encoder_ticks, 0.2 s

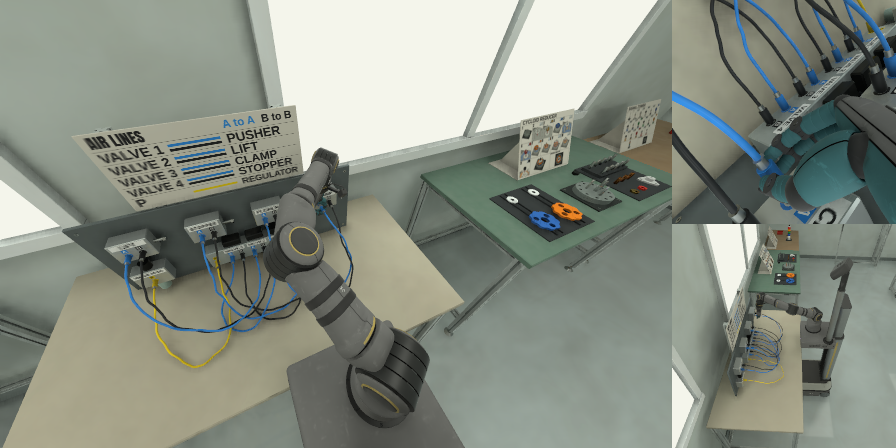R joints -34 59 -77 76 72 81 -136, 575 -61 221, 27 -47 -84, 4 88 -48, 8, tips 11 28 104, 20 49 105, 6 49 105. Torso joints 585. Base. Camera 14 127 758, 64 -28 -72, -40 -92 0
1659,2718,1174,2913,2871,2967,505,8,11,28,104,20,49,105,6,49,105,585,0,0,2048

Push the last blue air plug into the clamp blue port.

1676,2734,1172,2882,2885,2977,516,0,13,49,96,18,39,102,4,39,100,584,0,0,2048
